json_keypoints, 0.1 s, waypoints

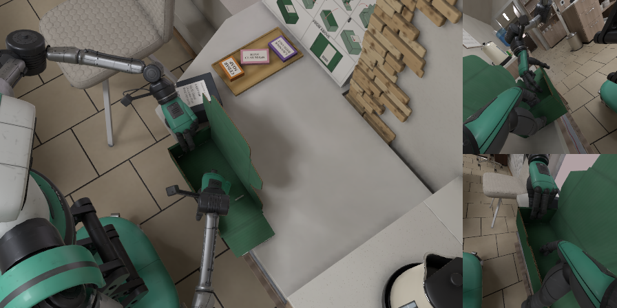R 434 -67 745, -26 6 -96, 67 73 -13, 96, tips 16 -13 122, 24 105 124, 8 102 124, -10 41 66, -21 39 60. L 471 103 761, 0 -24 -97, 0 97 -24, 8, tips 16 -42 124, 23 -65 125, 7 -65 124, -10 -43 56, -22 -42 51. Base. Camera 298 -542 2041, 19 38 -90, 85 -53 -5
{"right": {"points": [464.9, -74.1, 860.8, 395.2, -109.0, 752.7, 473.0, -24.2, 737.5], "thumb": [16.1, -12.9, 122.4], "index": [23.7, 105.5, 124.0], "middle": [7.8, 102.0, 123.5], "ring": [-9.7, 40.5, 66.3], "little": [-21.1, 39.1, 60.0]}, "left": {"points": [470.6, 131.0, 877.9, 470.5, 116.2, 758.0, 470.6, 88.8, 764.7], "thumb": [15.9, -41.9, 123.8], "index": [23.1, -64.9, 125.4], "middle": [6.7, -65.5, 124.0], "ring": [-10.3, -42.8, 56.2], "little": [-21.8, -41.8, 50.8]}, "base": [0.0, 0.0, 0.000]}

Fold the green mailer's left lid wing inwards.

{"right": {"points": [465.3, -73.0, 846.1, 391.6, -111.4, 742.2, 467.5, -27.5, 721.1], "thumb": [15.1, -12.5, 122.5], "index": [23.8, 106.1, 124.2], "middle": [4.8, 109.7, 126.0], "ring": [-9.8, 40.7, 66.2], "little": [-20.5, 38.4, 60.5]}, "left": {"points": [470.9, 130.3, 898.0, 470.4, 118.6, 777.5, 470.7, 86.5, 785.1], "thumb": [16.5, -38.0, 123.8], "index": [23.1, -68.9, 125.5], "middle": [6.8, -69.6, 124.1], "ring": [-10.7, -42.2, 56.0], "little": [-21.4, -41.9, 50.7]}, "base": [0.1, 0.8, 0.000]}
